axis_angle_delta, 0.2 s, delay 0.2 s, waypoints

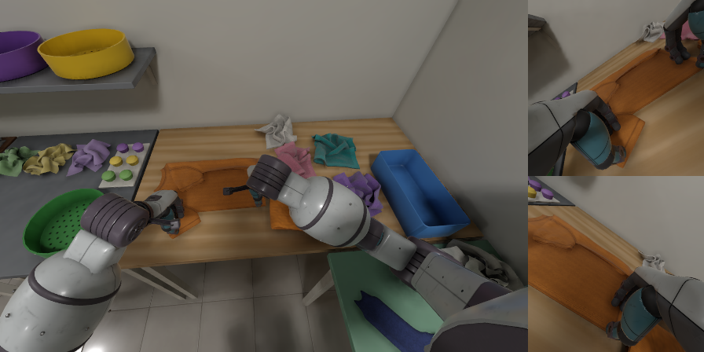R 583 -92 23, -5 1 -100, 99 -13 -5, 33, tips 22 31 153, 30 84 154, 6 84 154. L 548 176 26, -4 1 -100, -99 15 4, 32, tips 22 -32 153, 30 -84 155, 6 -84 155. Base. Head -14 51. Camera 198 -18 616, 61 -15 -78, -24 -97 0

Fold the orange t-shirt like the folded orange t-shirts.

right position: 0.1 0.0 -0.4; rotation: -0.24 -0.97 0.11 0.5; gripper: 3.3; thumb: 0.0 0.0 0.0; index: 0.0 0.0 0.0; middle: 0.1 0.1 0.0
left position: -0.2 0.0 -1.0; rotation: 0.34 0.03 -0.94 0.5; index: 0.0 0.0 0.0
